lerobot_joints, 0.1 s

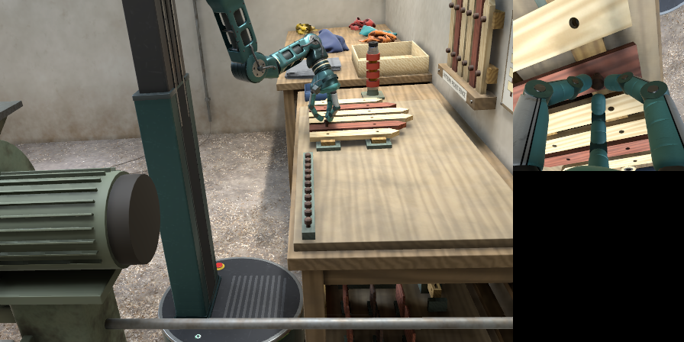R joints -47 8 92 -41 -102 -92, 365 203 856, 0 0 -100, -65 76 0, 18, tips 0 -18 151, 15 8 151, -15 9 152. Torso joints 772. Base. Camera 347 -1400 1401, -13 90 -42, 99 11 -9
{"j1.pos": -47.1, "j2.pos": 8.5, "j3.pos": 92.0, "j4.pos": -40.8, "j5.pos": -101.9, "j6.pos": -91.7, "grip.pos": 12, "thumb_x.pos": 0.0, "thumb_y.pos": -18.0, "thumb_z.pos": 151.4, "index_x.pos": 14.7, "index_y.pos": 8.5, "index_z.pos": 151.4, "middle_x.pos": -14.8, "middle_y.pos": 8.5, "middle_z.pos": 151.6, "t1.pos": 772.0, "forward.pos": 0.0, "left.pos": 0.0, "turn_left.pos": 0.0}

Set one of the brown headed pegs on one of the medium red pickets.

{"j1.pos": -49.7, "j2.pos": 9.2, "j3.pos": 93.6, "j4.pos": -41.2, "j5.pos": -105.3, "j6.pos": -91.4, "grip.pos": 19, "thumb_x.pos": 0.0, "thumb_y.pos": -22.1, "thumb_z.pos": 152.4, "index_x.pos": 19.2, "index_y.pos": 11.2, "index_z.pos": 152.0, "middle_x.pos": -19.2, "middle_y.pos": 11.2, "middle_z.pos": 152.2, "t1.pos": 772.0, "forward.pos": 0.0, "left.pos": 0.0, "turn_left.pos": 0.0}
